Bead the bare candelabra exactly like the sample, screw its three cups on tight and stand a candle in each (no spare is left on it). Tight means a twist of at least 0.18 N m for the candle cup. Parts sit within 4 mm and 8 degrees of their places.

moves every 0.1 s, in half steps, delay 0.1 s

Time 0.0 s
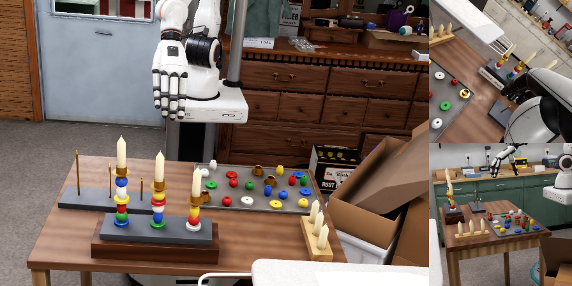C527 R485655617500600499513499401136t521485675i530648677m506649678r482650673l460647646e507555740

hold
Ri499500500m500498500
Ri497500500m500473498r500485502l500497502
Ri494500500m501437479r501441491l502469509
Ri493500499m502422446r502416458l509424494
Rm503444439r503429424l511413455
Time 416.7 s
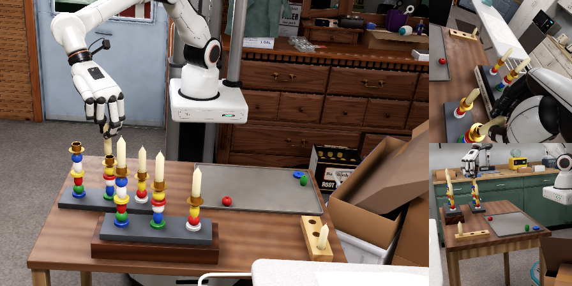C527 R440658568502600498573497432012t521549677i533582678m508583679r485561579l469560572e467576672

Rt500509497
R502496504m500494497
Ri500496498
R504498504t500510497
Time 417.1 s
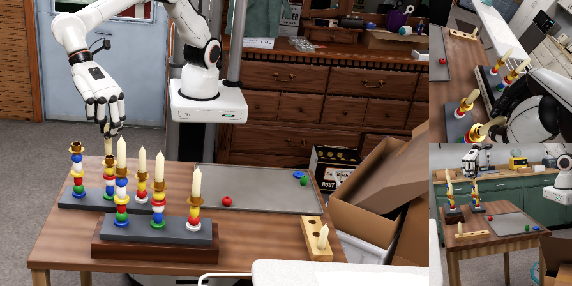C527 R440658568502600498573497432011t521549677i534582678m508583678r485561579l469560572e467576672

R507500505496500502500
R509502505496500504500i499497499
R506504503
R502508502
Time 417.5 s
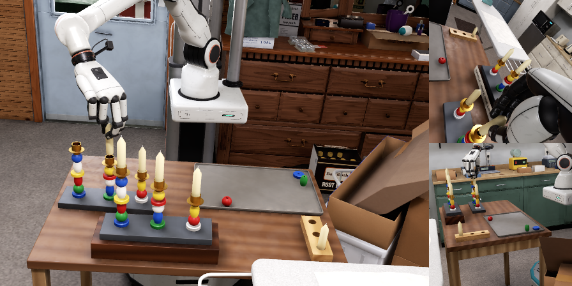C527 R441659569501600496573497432011t521550677i534581677m508583678r485561579l469560572e468574673

R500510502t500511497i499496499
R502510502498500500500m500493497
R502510502
R502506504
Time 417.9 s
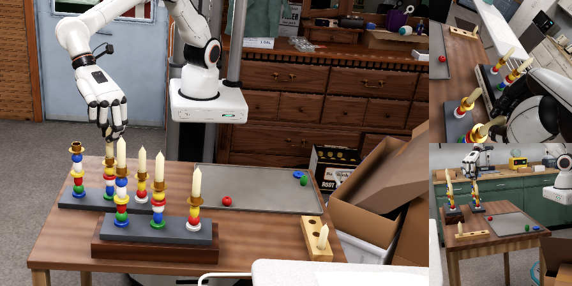C527 R441662568501600495573496432011t522550677i534581677m508583678r485561579l469560572e468575673

hold
hold
hold
R500504502
R500510502
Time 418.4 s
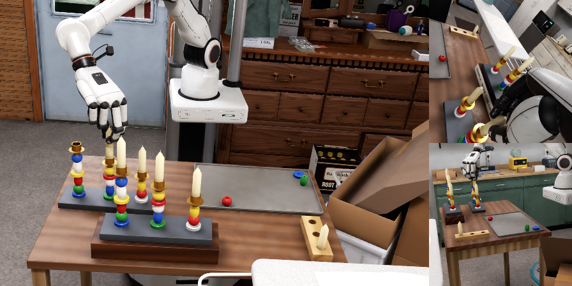C527 R441662569501600495573496432011t522550677i534581677m508583678r485561579l469560572e468575673

R502512502
R502510502
hold
hold
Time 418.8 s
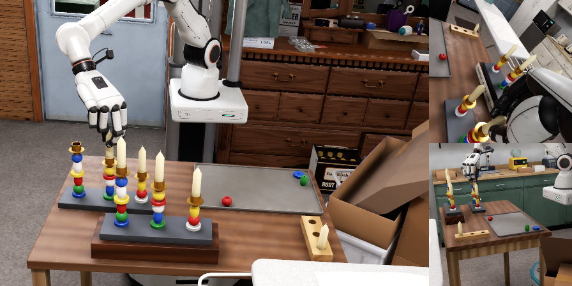C527 R441665568501600496573496432011t522550677i534581677m508583678r485561579l469560572e467576672

hold
R502498504
Rt500508497i499497499m500495498
Rt500503499i500499499m500498499
R502496502t500499500i500501500m500501500l500500501
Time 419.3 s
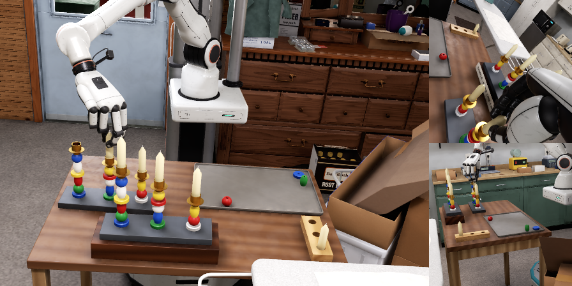C527 R441665569501600495573496432011t521549676i534581677m508583678r485561579l469560572e468575673

R502494502t500499500i500502500l500500501
R502490502t500498500i500502500m500502500l501500500
R500470502t500498500i500502500m500503500l501500500
R502446502t500495500i500506500m500506500r500499502l501499501
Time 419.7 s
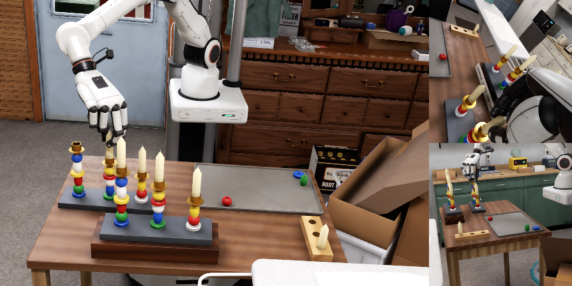C527 R441662568501600495573496432016t521547677i534584677m508585678r485561579l469560572e468575673

R510420501t500494500i500507501m500507500l500499502
R523412497500502500500m500505500r501497509l501496505
R556438484502504500500t500498500r500498506l501497508
R589480476502506500500i500501500r500499504l501499505
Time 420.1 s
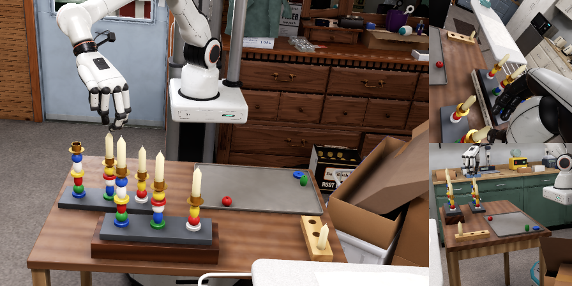C527 R444647568501600495572496431028t521541677i534590678m508592678r486558585l469557576e472571676

R606512472500508500500i500501500r500498504l501500503
R604524474500508500500r500498504l501500502
R603528476500508500500r500499504
R604528474498508500500r500500503l500500503
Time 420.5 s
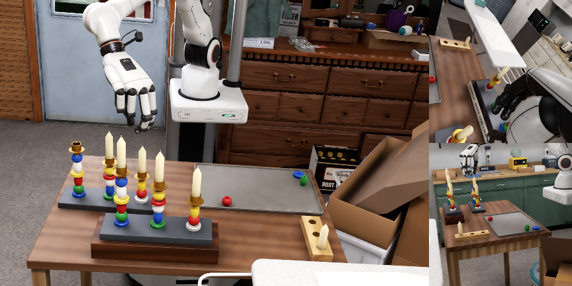C527 R466650561501600497568497427029t521541677i534591678m508592678r486556590l470556581e481568676

R606530474498508500500r500501502
R604530474498508500500r500501502l501500502
R603528476496508500500
R603528476496508500500
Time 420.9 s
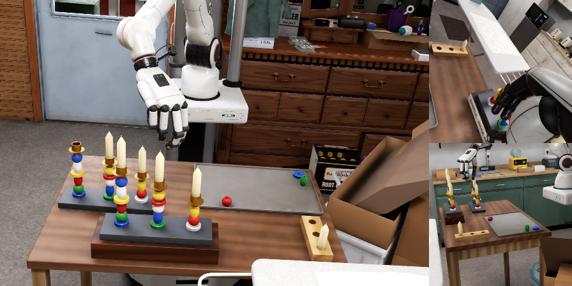C527 R489657555500600498563498423029t521541677i534591678m508592678r486557593l470556584e489567674

R604528474498508500500
R602530473498508500500
R606530474498508500500
R604530474498508500500
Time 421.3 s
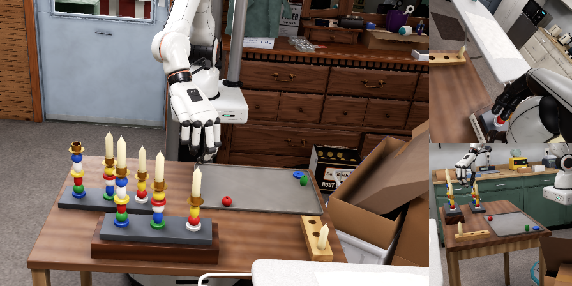C527 R514664548500600498558498418029t521541677i534591678m508592678r486557593l470556584e497569670

R604530474496508498500
R602530473496508498500
R602530473498508500500
R602530473498508500500
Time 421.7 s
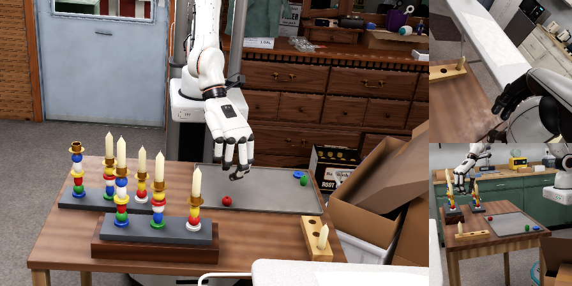C527 R534670542500600498553498415029t521541677i534591678m508592678r486557593l470556584e506574664

R604530474496508500500
R604530474496510500500
R604530474496510498500
R604530474498508498500
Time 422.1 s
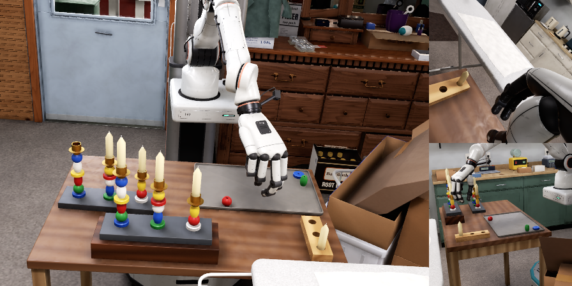C527 R556676536500600498547498412029t521541677i534591678m508592678r486557593l470556584e516581658

R602532473498508500500
R602532473496508500500
R599530475496508498500
R595528475496508498500
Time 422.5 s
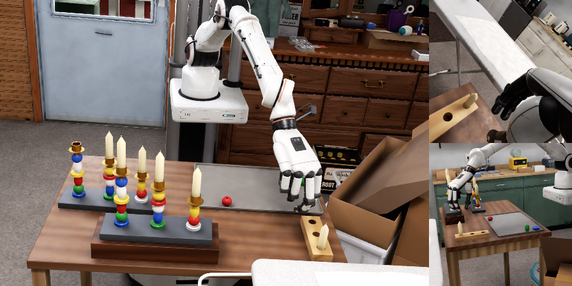C527 R578683529500600499542499409029t521541677i534591678m508592678r486557593l470556584e527595651

R577524481496506500500
R556518486498504500500
R527508493
R506502499
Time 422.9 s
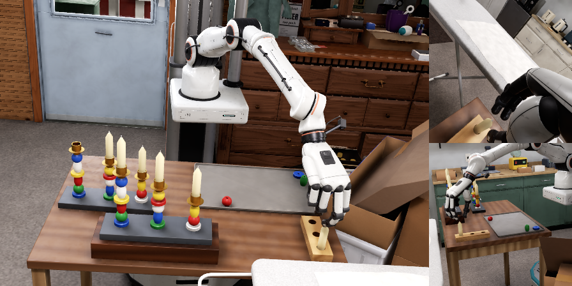C527 R594688525500600499538499407029t521541677i534591678m508592678r486557593l470556584e534606647

hold
hold
hold
hold
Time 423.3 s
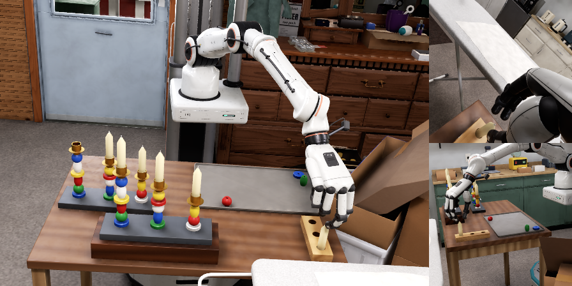C527 R594688525501600498538498407029t521541677i534591678m508592678r486557593l470556584e534606647

R496498500
R494496499
hold
hold
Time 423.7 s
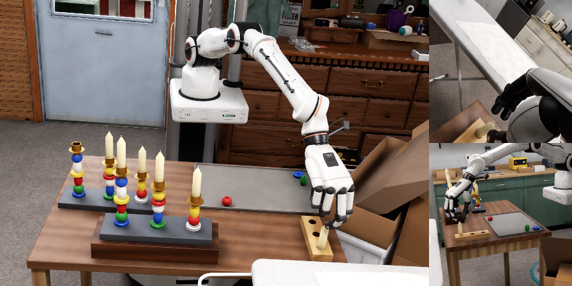C527 R594688525501600498538498407029t521541677i534591678m508592678r486557593l470556584e534606647

R498498502
hold
R498512502
R496536500498502500500
R496554500
R498550500
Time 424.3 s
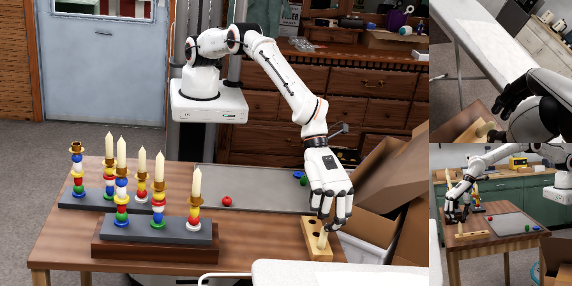C527 R593694524500600498537498407029t521541677i534591678m508592678r486557593l470556584e535609646

R498534500
R498514502
hold
hold
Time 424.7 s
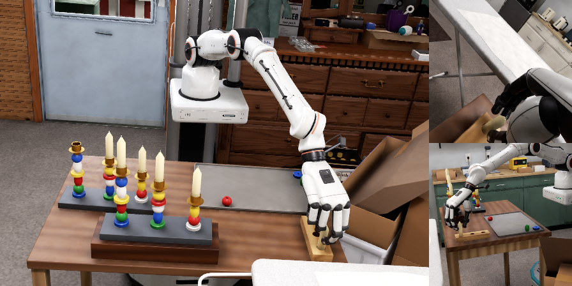C527 R594700524500600497537497407029t521541677i534591678m508592678r486557593l470556584e535611645

hold
Rt500503500i500496500m500497500
Rt500505500i500494500m500494500
Rt500505500i500494500
Rt500505500i500494500m501494500
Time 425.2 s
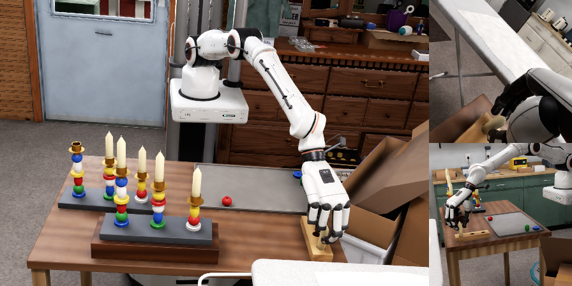C527 R594700524501600497537497407021t521545677i534587678m508588678r486557593l470556584e535611645

Rt500504500i500494500m501494500
Rt500504500i500494500m500494500
Rt500500499i499498500m500498500
Rt500505499i499498499m500498499
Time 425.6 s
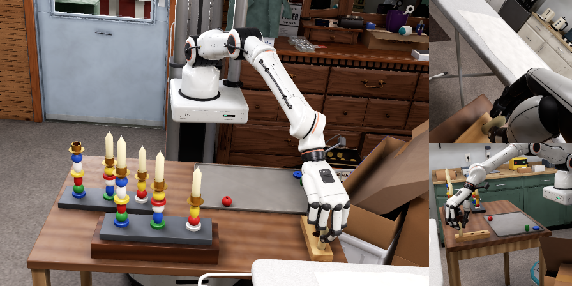C527 R594700524501600497537497407013t521547677i534581679m509582679r486557593l470556584e535611645

Rt501510497i499496498m500497498r500501496l500500497
Rt501514496i499495497m499495497r500500496l501500496
R498492502t501512496i499495498r500500496
R498470502t501512497i499494498m500494497r500500496l501501496
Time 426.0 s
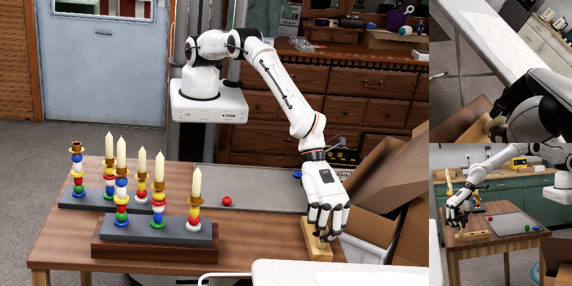C527 R594700524501600497537497407011t521549676i534581678m509582678r486557590l470556581e535611646

R494442503i499493498r500500496
R473420507r500501496l500501497
R448414512r500501496l500501497
R424422517
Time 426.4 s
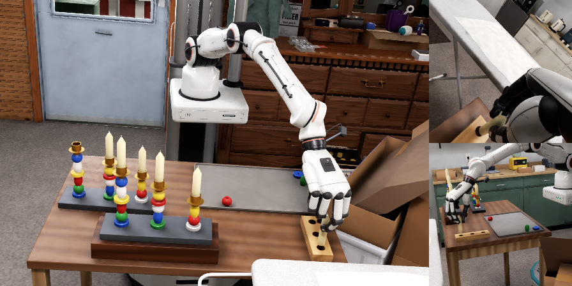C527 R588685525501600497537497407011t521549677i535581678m509582678r486558585l470557577e531600649

R409438524r500501496l500501497
R401450525
R398452527r499501497l500501497
R398456527
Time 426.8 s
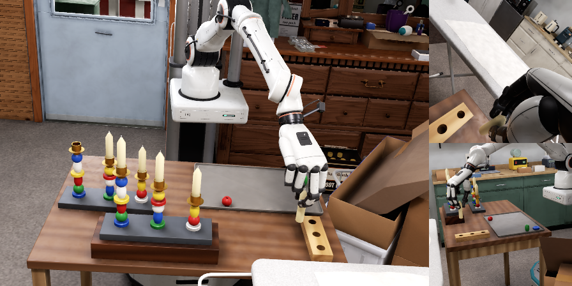C527 R570674529501600496537496407011t521549677i535581678m509582678r486558581l469558574e521584657

R396458526m499495498r499502499l500501499
R394458526504498500500
R396456526
R399458525t502511497r500502499
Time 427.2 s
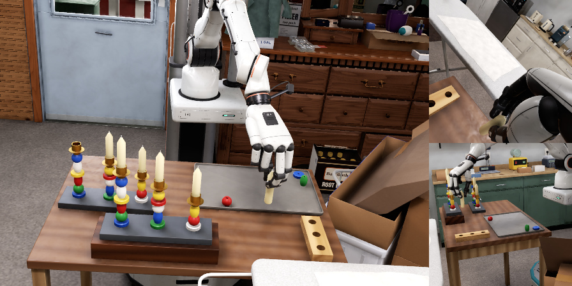C527 R548665535501600496537496407011t521549676i535581678m509582678r486560580l469559573e510574665

R396460526
R394462526
R394464526
R392464528
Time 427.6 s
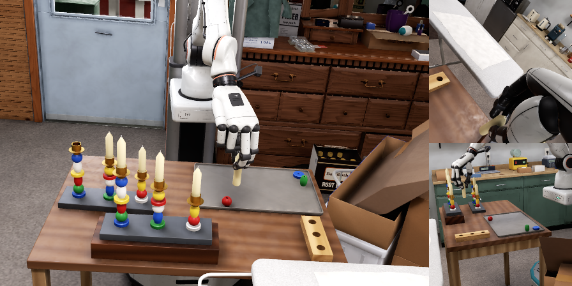C527 R526657541501600496538496407011t521549676i535581678m509582678r486561579l469560572e502568672

R392466528
R394468528
R396470526
R392470526
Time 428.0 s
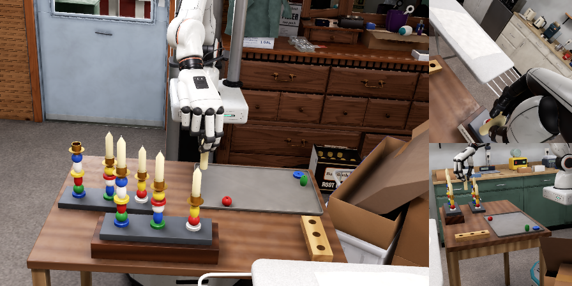C527 R503650547501600496538496407011t521549676i535581678m509582678r486561579l469560572e495564678

R392474528504500498500
R392476528
R392480528
R390484528
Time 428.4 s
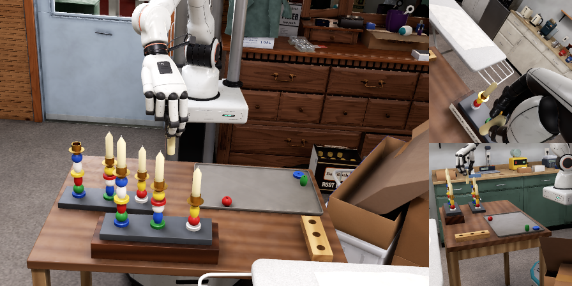C527 R477644553502600497538497407011t521549676i535581678m509582678r486561579l469560572e488564680

R390486528
R392490528
R392492530
R394494530
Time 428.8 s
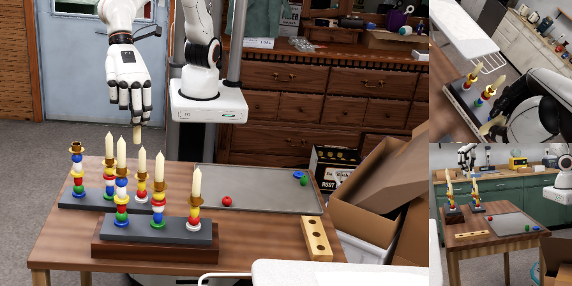C527 R453642559502600497538497407011t521549676i535581678m509582678r486561579l469560572e480566681

R392494528
R392492528
R394496528
R398508529
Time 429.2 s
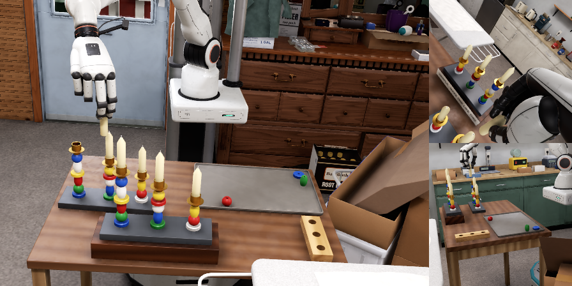C527 R432640564502600497538497408011t521549676i535581678m509582678r486561579l469560572e470570679

R410524526
R444540518
R481546508
R502528502
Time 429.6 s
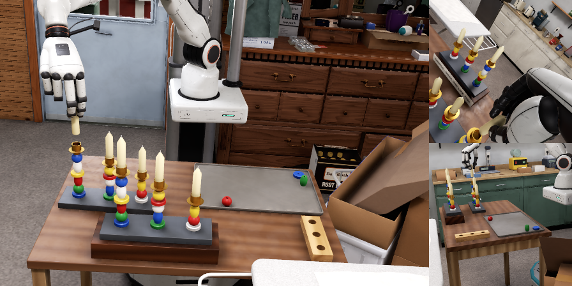C527 R416648568502600498538497407011t521549676i535581678m509582678r486561579l469560572e463575677

hold
hold
hold
hold
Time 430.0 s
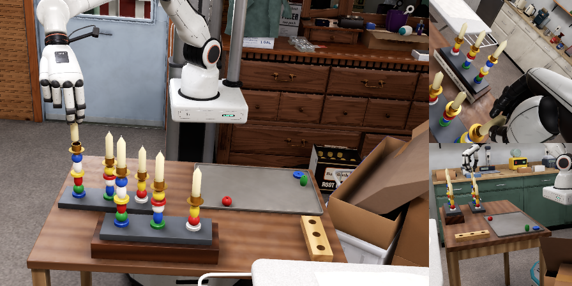C527 R416650568501600498538497407011t521549676i535581678m509582678r486561579l469560572e463575677

hold
R504498504
R506498505t503512497i498493498
hold
R504496502
hold
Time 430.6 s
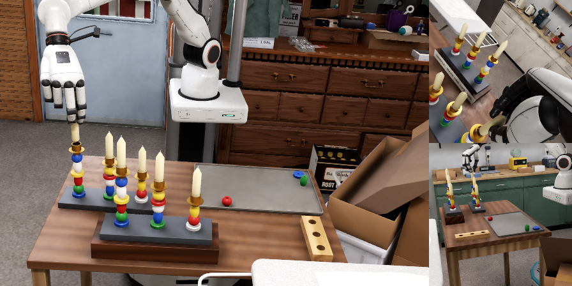C527 R417650569501600498538497407011t521550677i534581678m509582678r486561579l469560572e464574677

hold
R504498502
R504502502
R504506502
R502508502
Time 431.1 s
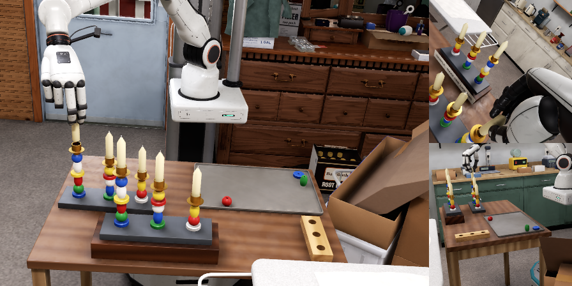C527 R417650569501600498538497407011t521550677i534581678m509582678r486561579l469560572e464574677

R502508502
R502510502
R504510502
R502508502
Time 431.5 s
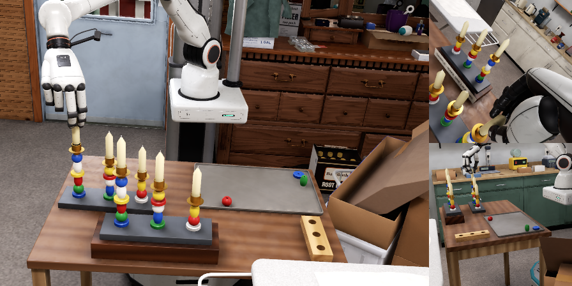C527 R417653569501600498538497407011t521550677i534581678m509582678r486561579l469560572e463575677

R502504502
hold
hold
hold
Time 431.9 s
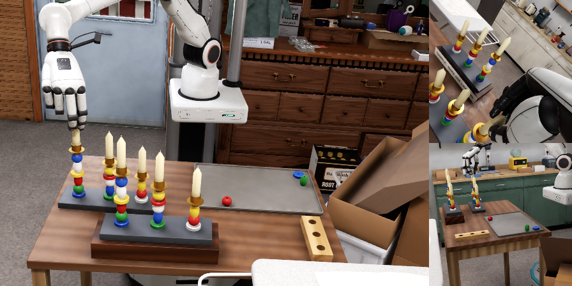C527 R417654568501600498538497407011t521550677i534581678m509582678r486561579l469560572e463575677

R502502502
R502508502
R502512502
R502510502
